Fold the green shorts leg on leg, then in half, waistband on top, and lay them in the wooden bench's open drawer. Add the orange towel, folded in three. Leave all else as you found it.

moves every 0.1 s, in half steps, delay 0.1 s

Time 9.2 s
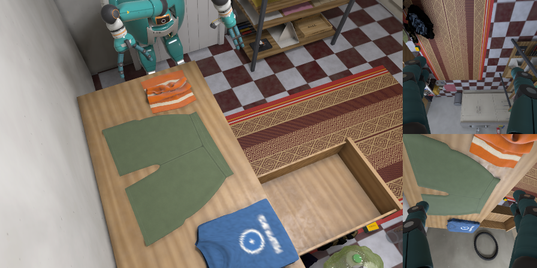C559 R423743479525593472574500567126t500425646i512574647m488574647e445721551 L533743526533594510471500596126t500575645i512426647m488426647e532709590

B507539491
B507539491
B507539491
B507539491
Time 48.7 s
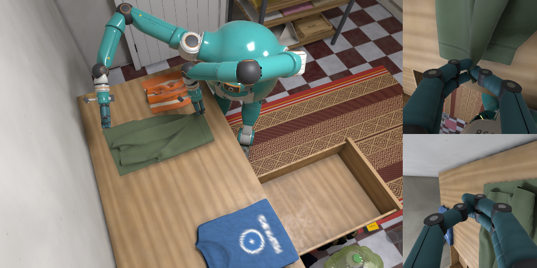C559 R390777424507559419472579555000t500501642i512497644m488498644e408722539 L488797455514595473457531585000t500509645i512496646m488495645e537707436

R501500498t500497501i500502501m500502501
R503500493t500496501i500503501m500502501 L502500496 B499500499
R507500485t500493502i500506502m500504502 L504500491500498500500 B498500496
R508500477500498500500t500492502m500505502 L506500487500496500500 B496499493
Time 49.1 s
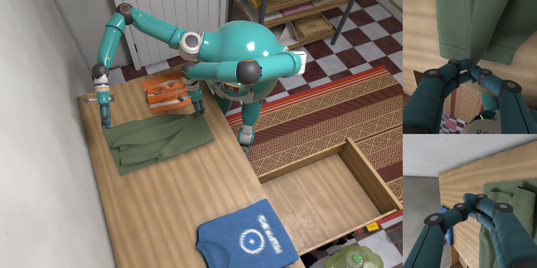C559 R390777423507559420472579555000t500501642i512498644m488500645e408722539 L488797455514595473457531585000t500509645i512496646m488495645e537707436

R512498470500496500500t500493502 L508500482500496500500 B494498491
R515500463500494500500 L508500477500496500500 B493498489
R516500457500494500500 L509500476500496500500 B492498487
R518500451500494500500t500493502i500507503 L513500473500494500500 B491498486
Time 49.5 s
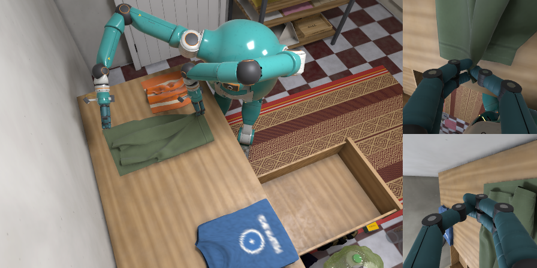C559 R390777423508559420472579555000t500500641i512498644m488500644e406723540 L488797455514595473456531585000t500509645i512496646m488495645e537707436

R519500449500496500500m500506502 L513500471500494500500 B491498485
R521498450498496499500 L514500469500494500500 B491497485
R519498449498494499500t500492502i500508503 L513500471500494500500 B491497485
R517500453500494500500m500507503 L511498472500494500500 B491498486
